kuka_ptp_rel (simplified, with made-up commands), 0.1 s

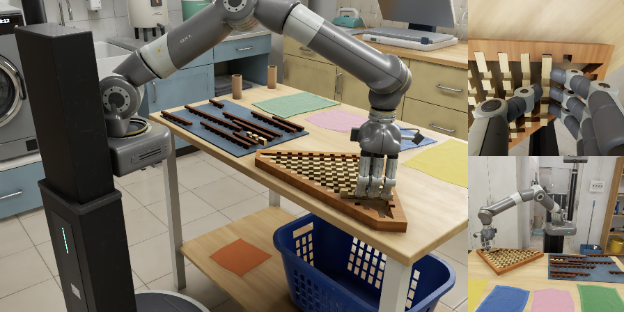R joints 41 52 -33 72 1 77 49, 373 -589 59, -8 -1 -100, -81 -58 7, 8, tips 0 -17 175, 30 14 178, 0 14 178, -30 14 177. Torso joints 754. Base. Camera -572 -1050 612, 65 64 -42, 70 -72 -2

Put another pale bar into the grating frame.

PTP_REL {A1 -0.39, A2 -0.55, A3 -0.24, A4 1.20, A5 0.94, A6 -1.92, A7 0.93}
GRIP(0.0)
